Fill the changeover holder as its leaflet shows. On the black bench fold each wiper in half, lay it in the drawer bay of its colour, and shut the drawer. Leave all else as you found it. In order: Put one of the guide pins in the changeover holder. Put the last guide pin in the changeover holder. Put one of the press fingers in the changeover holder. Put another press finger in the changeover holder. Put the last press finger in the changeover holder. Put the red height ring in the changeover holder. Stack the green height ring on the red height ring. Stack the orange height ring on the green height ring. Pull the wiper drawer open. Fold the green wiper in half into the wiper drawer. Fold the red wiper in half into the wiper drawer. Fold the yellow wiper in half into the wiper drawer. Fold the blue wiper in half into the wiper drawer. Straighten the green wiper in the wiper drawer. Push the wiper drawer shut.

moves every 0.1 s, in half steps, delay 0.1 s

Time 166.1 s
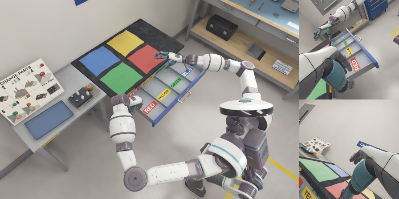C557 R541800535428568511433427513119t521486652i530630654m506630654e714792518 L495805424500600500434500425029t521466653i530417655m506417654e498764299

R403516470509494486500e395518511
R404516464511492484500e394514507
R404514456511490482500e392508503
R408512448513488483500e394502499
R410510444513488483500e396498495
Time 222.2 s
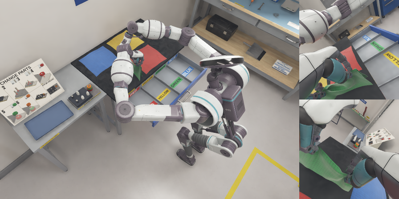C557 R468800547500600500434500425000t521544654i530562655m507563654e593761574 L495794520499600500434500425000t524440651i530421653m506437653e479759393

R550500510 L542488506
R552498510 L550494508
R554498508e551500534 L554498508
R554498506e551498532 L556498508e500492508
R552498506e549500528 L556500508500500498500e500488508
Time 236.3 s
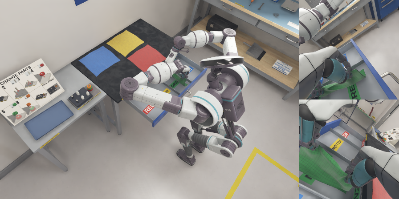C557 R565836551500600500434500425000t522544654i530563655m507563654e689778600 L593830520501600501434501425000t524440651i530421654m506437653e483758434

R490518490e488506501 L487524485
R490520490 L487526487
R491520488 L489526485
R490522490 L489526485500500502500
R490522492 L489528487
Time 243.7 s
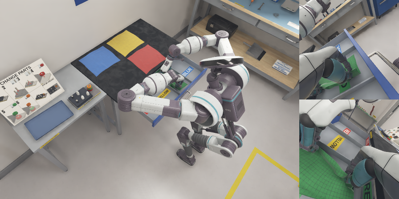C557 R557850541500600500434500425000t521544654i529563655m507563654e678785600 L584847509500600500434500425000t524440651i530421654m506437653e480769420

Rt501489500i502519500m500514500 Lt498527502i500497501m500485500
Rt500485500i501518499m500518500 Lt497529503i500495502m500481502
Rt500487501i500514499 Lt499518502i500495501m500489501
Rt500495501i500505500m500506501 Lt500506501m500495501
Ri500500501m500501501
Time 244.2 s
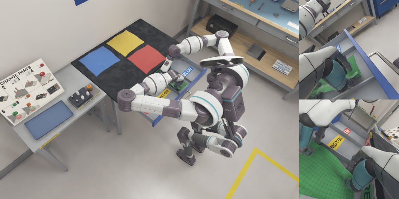C557 R557850541500600500434500425029t521533653i530583654m506582654e678785600 L584847509500600500434500425030t521467653i530417655m506417654e480769420

Rt500501500
Ri500499500
hold
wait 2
R498496498 L500496500t499500500
R496490496 L498490498
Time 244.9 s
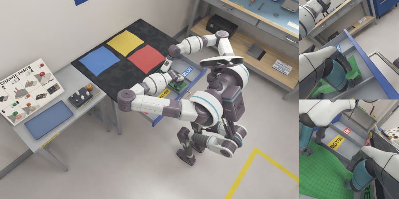C557 R557850541500600500434500425030t521533653i530583655m506583655e678785600 L584847509500600500434500425030t522467653i530417655m506417655e480769420

R492482492498500500500 L496482496
R491476488 L496478496
R487472485 L496472496
R487468483 L496470496t501500500
R485466483 L494468494
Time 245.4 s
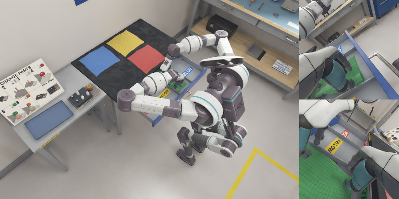C557 R555845539500600500434500425030t521533653i530583655m506583655e675784601 L583843509500600500434500425030t521467654i530417655m506417655e480766418

R487466483e480482503 L494468494e501470488
R487464485e482480503 L494466494
R489464487e482484501 L496466494
R490462490e486484501 L496466494
R492462492 L496468496
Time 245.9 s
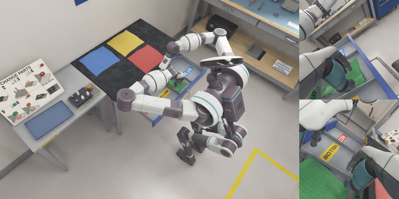C557 R551836535500600500434500425030t521533653i530583655m506583655e670780601 L582834507500600500434500425030t522467654i530417655m506417655e480759414

R494460492 L494468496
R494462492 L494468494
R494466492 L494470494
R494470494 L498476496
R496476496 L498482498
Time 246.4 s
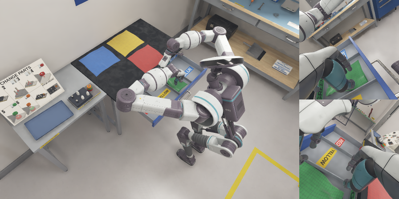C557 R549826533500600500434500425030t521533653i530583655m506583655e667776602 L580826506500600500434500425030t522467654i530417655m506417655e480754410

R498484498 L498488498
hold
L500498500
hold
hold
R508494508t500498500i500502500m500502500 L488494491t500501500i500499500m500499500
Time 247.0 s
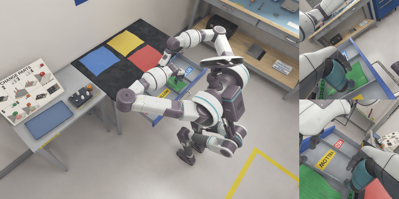C557 R549823532500600500434500425030t521533653i530583655m506583655e666775602 L580823505500600500434500425030t522467654i530417655m506417655e480752409

R515488517t500495500i500505500m500506500e522488501 L479490485t500505500i500495500m500495500
R517486521t500491500i500508500m500509500 L473486479t500508500i500492500m500492500
R517486519t500489500i500510500m500511500 L475486479t500511500i500490500m500489500e500490454
R517486523t500491500i500509500m500509500 L473486481t500510500i500491500m500491500
R519486523t500494500 L471488483m500494500
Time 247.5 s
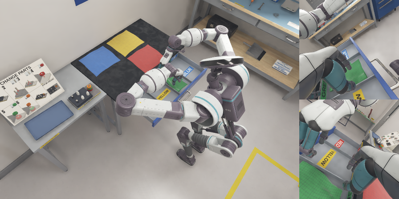C557 R552820536500600499434499425046t521525653i530591655m506592655e671773602 L575820501500600500434500425045t521474654i530409655m506409655e480752401

R519486523 L469486483
R519486523 L467486481
R517484523 L467486481
R519484523 L467486483
R519484525e524488497 L465486484e508496456
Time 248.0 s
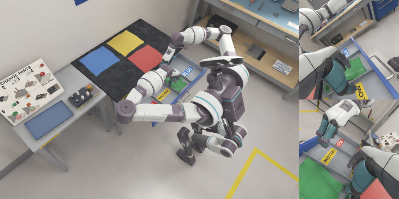C557 R557816542500600499434499425057t521519653i530597655m506597655e678772602 L567816497500600500434500425057t521481654i530404655m506403655e481752388

R517486527e522488497 L465484484500500502500
R517486527e522490497 L465484486
R519488525502500500500 L462486488
R517486525 L458488492
R515490525 L458490496
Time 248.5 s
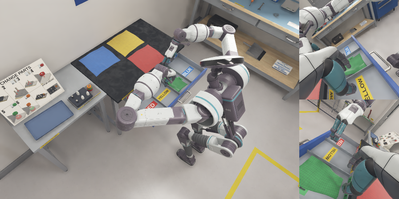C557 R562812549499600500434500425057t521519653i530597655m506597655e685770601 L558812493500600501434500425057t521481654i530404655m506403655e483752377

R513492523 L460490502
R513494521 L462490508
R511496521 L461494514
R509498518 L459496520
R505500518 L455496528e495498514
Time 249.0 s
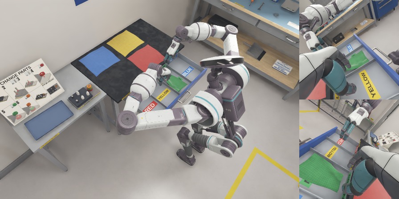C557 R566810555499600500434500425057t521519653i530597655m506597655e689770600 L547810494500600500434500425057t521481654i530404655m506403655e483754373

R503500518 L448496534e495496518
R501500520 L442496537e495498520
R501500522 L438496541e493500522
R499500524e502494500 L432496545e495504530
R497502524 L428496551e492502538
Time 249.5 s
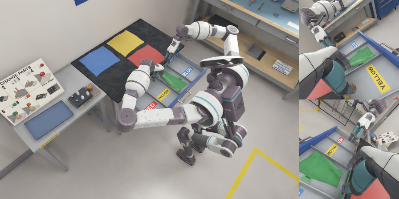C557 R567810560500600500434500425057t521519653i530597655m506597655e691771600 L533809503500600500434500425057t521481654i530404655m506403655e482754378

R493500526 L423496555e492500538
R491502526 L423498557e492504544
R489500526 L421498559e492506548
R487500525e488502501 L421498561e492502556
R485500523 L423496563e495500558
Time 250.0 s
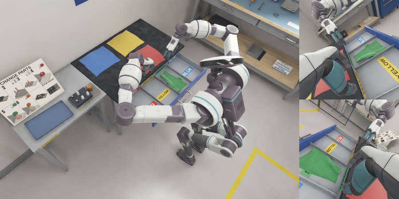C557 R565810566500600500434500425057t521519653i530597655m506597655e690770600 L513808517500600500434500425057t521481654i530404655m506403655e480755389

R483496523 L427494565e497498562
R485504521 L431502561e497504562
R483504523 L435502559e499504560
R479500521e480506503 L443500558e499504560
R477496519 L451496556e501504560
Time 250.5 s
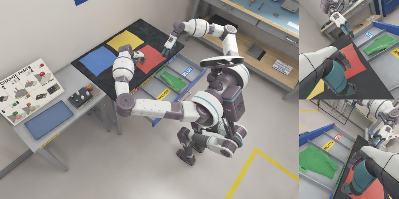C557 R561811572500600500434500425057t521519653i530597655m506597655e686770601 L494808533500600500434500425057t521481654i530404655m506403655e479756405

R481502513 L464502548e504504552
R479496513 L474498547e506496546
R476498507 L484498549
R472508501 L496508554
R462504496 L503506568
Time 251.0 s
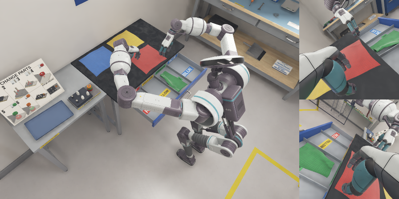C557 R555810576500600500434500425057t521519653i530597655m506597655e680770601 L485807546500600500434500425057t521481654i530404655m506403655e481757420

R458504492 L509510574500500500500e515500571
R457506486 L515512579
R455506482 L518512581
R455506480502500500500 L522510581
R459508478e458496500 L525514577e529500575
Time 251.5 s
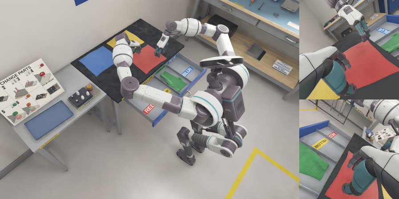C557 R544811573500600500434500425057t521519653i530597655m506597655e669771602 L488809566500600500434500425057t521481654i530404655m506403655e485758440

R463510480e464496498 L525516571
R467508483e468498499 L523514565
R473510483 L521514557500500502500
R477510483500500500500 L518514547
R483510485 L516514537
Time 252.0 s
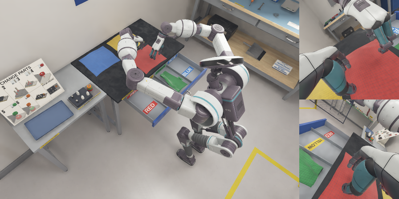C557 R535814568501600501434501425057t521519653i530597655m506597655e660771602 L494813584500600499434499425057t521481654i530404655m506403655e493760458

R488512489 L517516529
R490516492 L517518525
R492520492 L517520521
R494524492 L515522517
R494524494 L513522515
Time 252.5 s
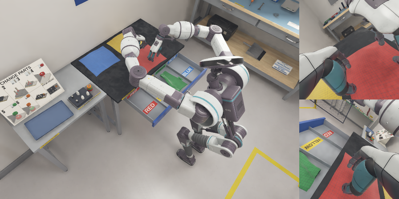C557 R531818565501600501434501425057t521519653i530597655m506597655e656773601 L498817592499600499434499425057t521481654i530404655m506403655e497763466

R496520496 L510520508
R498518498 L506520504e502502502
R500516498 L502518502
R500514500 L502514502
R500514500 L502512500
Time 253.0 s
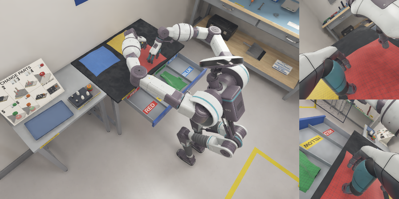C557 R530823564501600501434501425057t521519653i530597655m506597655e656776601 L500823594499600499434499425057t521481654i530404655m506403655e498764468

R500512500e502498500 L500512500
R500510500 L500512500
R500508500 L500512500
R500512500 L500510500
R500510500 L500510500
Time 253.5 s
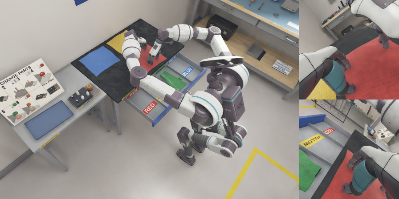C557 R530826564501600501434501424057t521519653i530597655m506597655e656776601 L500826594499600499434499425057t521481654i530404655m506403655e498766468

R500508500 L500508500
R500508500 L500508500
hold
hold
hold
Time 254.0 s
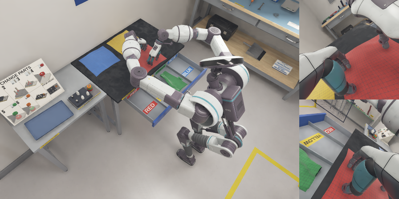C557 R530828564501600501434501424057t521519653i530597655m506597655e656777601 L500828594499600499434499425057t521481654i530404655m506403655e498768468

hold
R500502500 L500502500
R500504500 L500504500
R500506500 L500506500
L500506500
R500506500
L498504500
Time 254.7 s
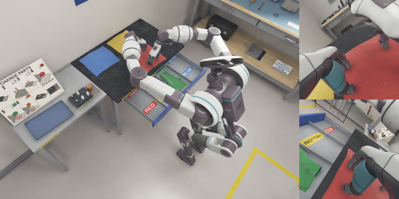C557 R530829564500600501434501424057t521519653i530596655m506597655e656778601 L500829594499600499434499425057t521481654i530404655m506403655e498768468

L498506500
R500504500m500500499 L500506500
L500508500
hold
Ri500501500
Rm500500501
Lt500500499
hold
Rt500502500i500499500m500498500 Lt500496500i500501500m500502500
R500506500t500505500i500495500m500495500 L498506500t500495500i500505500m500505500
R500506502500500500500
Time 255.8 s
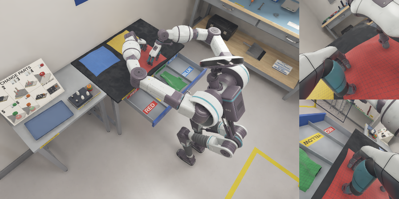C557 R530829564500600501434501425056t521520653i530596654m506596655e656778601 L500829594499600500434500425055t521480653i530404654m506404654e498769468

Rt500505500m500495500 Lt500495500m500505500
R500504502i500495500m500495500 Li500505500m500505500
Rt500504500i500495500m500495500 Lt500496500i500505500m500505500
R500506500t500504500i500495500m500495500 Lt500496500i500505500m500505500
Rt500505500i500495500m500494500 L498506498t500496500i500501500m500505500
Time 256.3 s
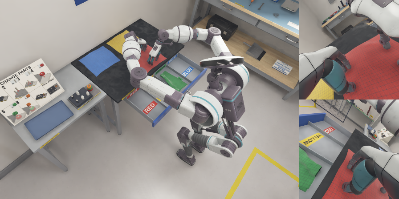C557 R530829564500600501434500425046t521524653i530591655m506588655e656778601 L501829594500600500434500425046t522474653i530407655m506410655e498769468

Rt500505500i500494500m500494500 Lt500496500m500505500
R500504500t500505500i500494500m500494500 Lt500496500m500505500
Rt500506500i500493500m500494500 L498504500t500496500m500505500
R500506502t500506500i500493500m500494500 Lt500496500m500505500
Rt500506500i500493500m500494500 L498506500t500496500m500505500
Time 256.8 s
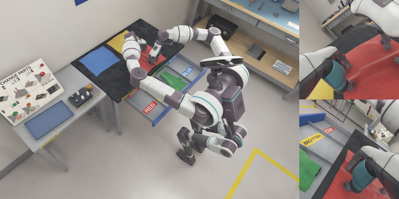C557 R530829564500600500434500425034t521528654i529586655m506580655e656778601 L500829594499600500434499425038t522470653i530406655m506418655e498769467

Rt500506499i500491499m500494499 Lt500496500m500505500
R500506502t500506500i500490499m500494500 Lt500496500m500505500
Rt500505500i500490499m500494500 Lt500495500m500505500
Rt500504500i500492499m500495500 Lt500495500m500505500
Rt500505500i500491499m500494500 L500506502t500494500m500506500
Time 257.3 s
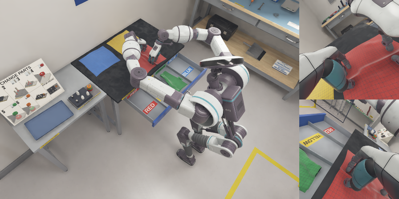C557 R530829564500600500434500425017t521536654i530578656m506571655e656778601 L500829594499600499434499425031t522467654i530406655m506425655e498769468

Rt500506500i500492499m500494500 Lt499493500m500506500
Ri500494500m500495500 Lt499492499m500506500
Rt500507500i500494500m500494500 Lt499491499m500506500
Rt500508499i500495500 L500506502t500491499m500506500
Rt500509499i500494499 Lt500492499m500506500
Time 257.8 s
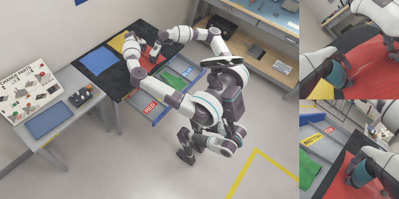C557 R531829565500600501434501425004t522540654i530567655m506562655e656778601 L500829594499600499434499425020t521461654i530407655m506434655e498768468

Rt500510499i500494499 Lt500493499
Rt500509499 Lt500494499
R498504498t500509499 Lt500495500m500502499
Rt500511496i500495498m500498498 Li500499500
Rt502523492i499488495m501494496 Lt500496500
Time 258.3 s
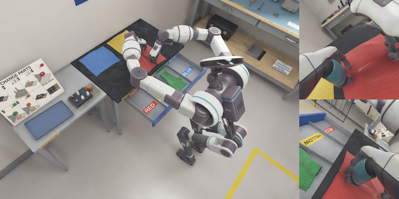C557 R531829565500600501434501425000t521545655i530563655m506561655e656778601 L500829594499600500434499425009t522453654i530408655m506438655e498768468

Rt503533487i499480492m501491495 Lt500495500
Rt504534486i499479491m501490495 L500506500t500494500
Rt504534486 Li500501500
R498506500m501491495 Lt501488496i500508499m500505498
Lt502477490i500516497m501509495
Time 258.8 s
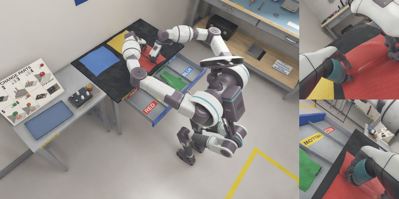C557 R531829564500600501434501425000t520546654i528562655m506559654e656778601 L500829594499600499434499425007t522450655i530408655m506437655e498768468

Lt503469485i500520495m501512493
R500504500 Lt502474487m501511494
Lt501486493
Li499509498
hold
hold
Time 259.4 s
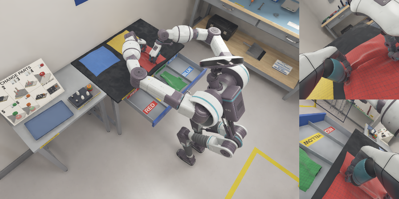C557 R531829564500600501434501425000t521547654i528562655m506559654e656778601 L500829594499600499434499425000t523431647i530419653m506447650e498769468

R500502500 L500500500
R500500500 L500496502
R500494500 L500492502
R500488500 L500488500
R500484500 L500484498
R500482500 L500480500
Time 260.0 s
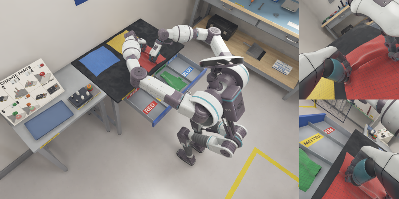C557 R531827564500600501434501425000t521547654i528562655m506559654e656778601 L500828594499600499434499425000t523431647i530419653m506447650e498768468

R500482500 L500480500
R500482500 L500480500
R500482500 L500482500
R500488500 L500488500
L500496500
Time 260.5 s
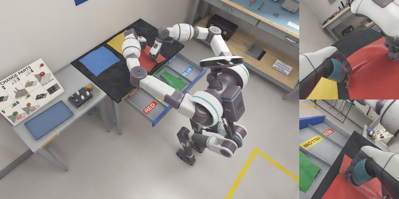C557 R531822564500600501434500425000t521547654i528562655m506559654e656776601 L500822594499600499434499425000t523431647i530419653m506448650e498766467

Lt502490495m500498500
R500500500 Lt502491495i500510497m500497500
Lt501496497i500507498m500495501
L502500500t499516503i500499500m499484504
L504502500t498541507i500489502m498473505
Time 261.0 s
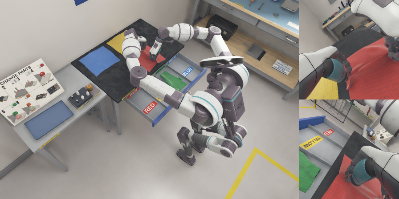C557 R531822564500600501434501425000t521547654i528562655m506559654e656776601 L500822594499600499434499425000t523431647i530419653m506445650e498766467

L504504500t498547506i500485502m499468504
L504504500t498537504m500473502
L504502500t500518500m501483500
L504502500
L504502500t500501500
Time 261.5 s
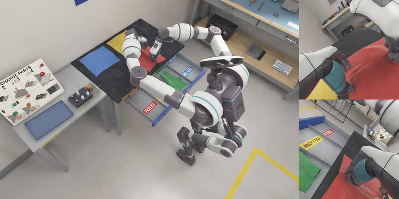C557 R531822564500600501434501425000t521547654i528562655m506559654e656776601 L501823594499600499434499425053t521479653i530404655m505407654e498766467

Li500501500
Lt500499500
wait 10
L500502500
hold
L500506500
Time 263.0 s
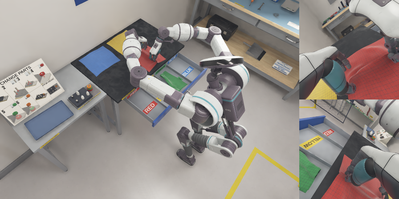C557 R531822564500600501434501425000t521547654i528562655m506559654e656776601 L502823594499600499434499425054t521479653i530405655m506405654e498766467

L502508498
L502510498
L502510500500498500500
L502512500
L502512498
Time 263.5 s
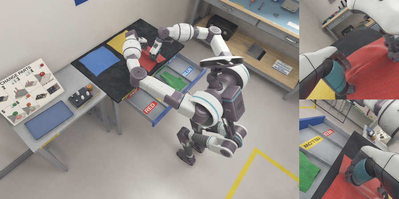C557 R531822564500600501434501425000t521547654i528562655m506559654e656776601 L502826594499600499435499424054t521479653i530405655m506405654e497767467

L500512498
L500510498502500498500
L502510500
L502508500500500500500
L502506500
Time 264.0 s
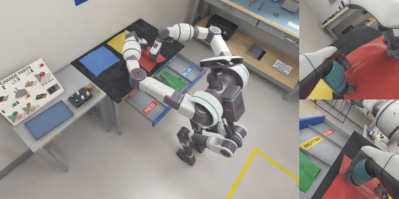C557 R531822564500600501434501425000t521547654i528562655m506559654e656776601 L503828593500600500435500424054t521479653i530405655m506405654e497769466

hold
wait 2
Lt500497500i500505499m500503500
Lt500495500i500507499m500505500
hold
L500502500t500496500i500504500m500505500
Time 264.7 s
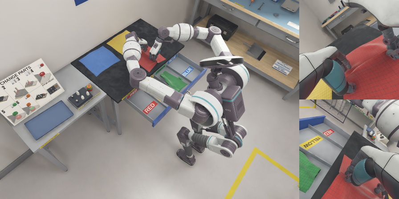C557 R531822564500600501434501425000t521547654i528562655m506559654e656776601 L503829593500600500435500424049t521477653i530409654m506407654e497770466

Lt500496500i500504500m500505500
Lm500505500
L500504500t500496500i500504500m500505500
Lt500495500i500504500m500505500
Lt500495500m500505500
